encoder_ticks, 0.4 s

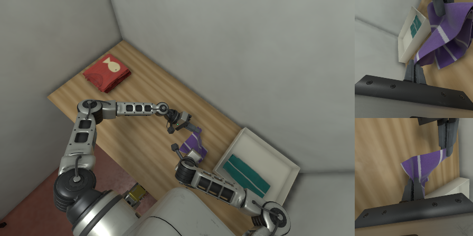R joints 79 13 -99 117 -131 87 19, 369 32 892, 42 9 -90, 91 -6 42, 4. L joints 54 50 -79 91 -38 31 -162, 488 79 890, 25 -90 -36, -32 27 -91, 3. Torso joints 417. Base. Camera 224 61 1653, 31 16 -94, 63 -77 8
2943,2191,925,3374,563,3042,2269,4,2663,2615,1153,3083,1611,2401,207,3,417,0,0,2048

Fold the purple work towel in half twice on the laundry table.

2897,2174,857,3432,441,3068,2368,0,2540,2645,1259,3160,1511,2395,175,5,418,0,0,2048
